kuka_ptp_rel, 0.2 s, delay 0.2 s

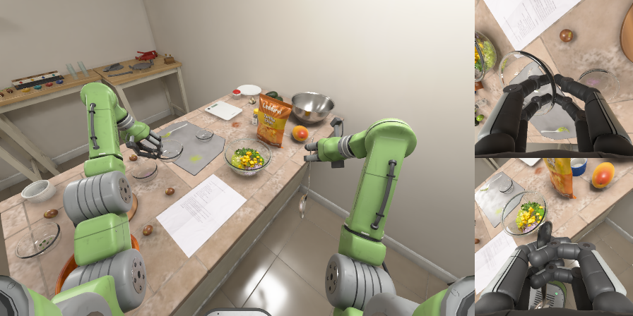R joints 21 -22 96 60 76 -128 124, 561 -244 220, 59 30 -75, 20 -95 -23, 0, tips 19 16 124, 18 -15 94, -18 -21 97, -18 8 125. L joints 21 38 62 12 80 -147 -28, 629 324 164, 10 -30 -95, -25 92 -31, 0, tips 18 6 146, 18 -10 145, -18 -10 145, -18 4 146. Torso joints 707. Base. Head 0 45. Camera 116 1 647, 71 0 -71, 0 -100 0

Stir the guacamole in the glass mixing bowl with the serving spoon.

R: SET_middle({middle_x 0.0, middle_y -2.3, middle_z 0.8})
L: PTP_REL {A1 4.10, A2 -2.56, A3 3.40, A4 -0.56, A5 0.21, A6 -0.11, A7 0.77}
L: SET_thumb({thumb_x 0.4, thumb_y -1.0, thumb_z -0.1})
L: SET_index({index_x -1.0, index_y -0.5, index_z 0.9})
L: SET_ring({ring_x -0.5, ring_y -0.7, ring_z -1.3})
